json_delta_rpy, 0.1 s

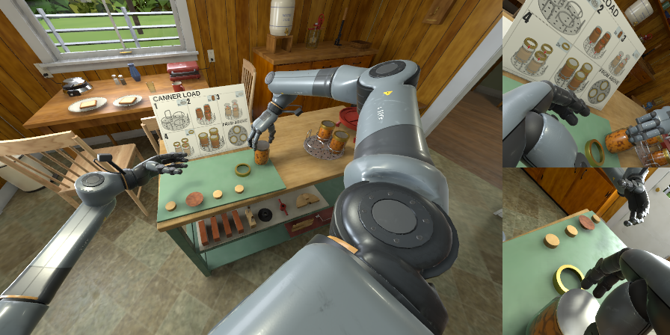R 545 -432 116, 1 1 -100, 11 99 1, 69, tips 17 4 124, 27 89 125, 6 89 124, -13 40 64. L 577 -99 166, -47 -87 -12, -85 42 31, 88, tips 17 6 124, 28 -99 125, 6 -99 125, -17 -99 121. Base. Head -37 46. Camera 115 -49 564, 55 -42 -72, -60 -80 0

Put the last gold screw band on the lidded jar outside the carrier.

{"right": {"grip": 0.76}}
